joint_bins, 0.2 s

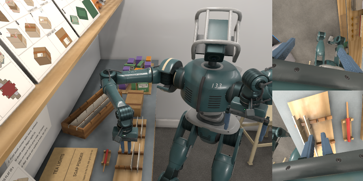R joints 92 50 -95 107 -90 86 27, 446 -218 106, 0 -1 -100, 49 -87 1, 18. L joints -14 134 41 114 137 -89 45, 340 241 343, 0 0 -100, 0 -100 0, 110. Torso joints 334. Base. Camera 1158 356 943, -71 -50 -49, -57 82 -3

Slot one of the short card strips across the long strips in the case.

128 128 128 129 128 128 128 41 128 128 128 128 128 128 128 255 128 128 128 128
